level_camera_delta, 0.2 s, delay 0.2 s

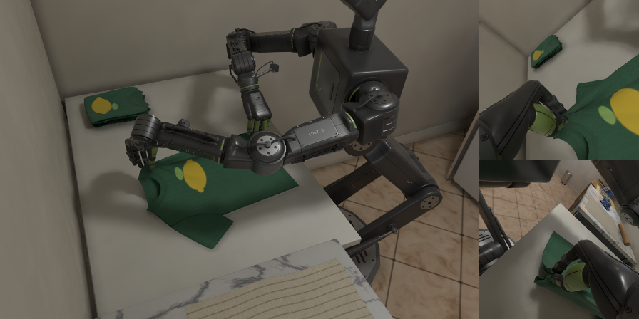R 85 811 1066, 0 100 -1, 44 -1 -90, 0, tips 15 35 125, 21 49 125, 9 51 127, -13 47 122, -27 49 109. L -245 810 908, -1 100 0, 44 0 -90, 0, tips 16 -32 124, 21 -48 125, 5 -47 125, -12 -46 122, -27 -48 109. Base. Camera 899, 1 66 75, 100 -2 0

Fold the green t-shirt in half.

R500496501500500500500t505540480i498480490m496486493r500500500l500500500 L500496500500500500499t504465484i498520490m500509495r500499500l500499500 B500500500
